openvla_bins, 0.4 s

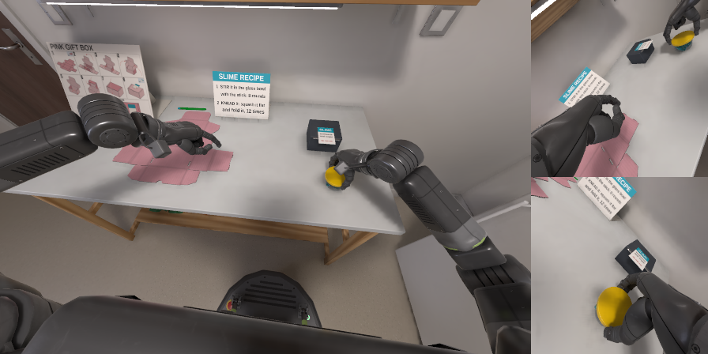R 243 -4 587, 1 57 82, -14 -81 56, 73, tips 16 5 124, 24 93 125, 6 93 125, -10 43 56, -22 42 51. L -189 -60 512, 6 53 85, -60 70 -39, 0, tips 32 -78 95, 29 -109 122, 5 -40 64, -10 -37 59, -22 -37 55. Base. Head 7 50. Camera 1331, -1 -58 -81

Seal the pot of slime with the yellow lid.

128 128 128 128 128 128 209 127 114 128 129 137 127 128 135 128 128 128 128 128 128 128 128 128 128 128 128 128 0 128 128 128 128 128 128 128 128 128 128 128 128 128 128 128 128 128 128 128 128
